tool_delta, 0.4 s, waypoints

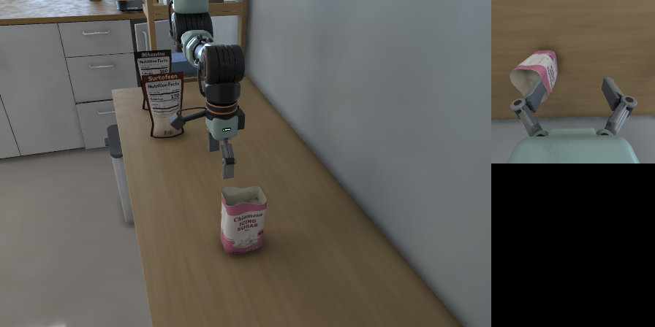R -32 514 718, -1 100 1, -34 -1 94, 96. Base. Camera 689, 3 58 81, 100 -5 0

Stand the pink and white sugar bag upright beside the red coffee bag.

R475410512501500500500 B500500500
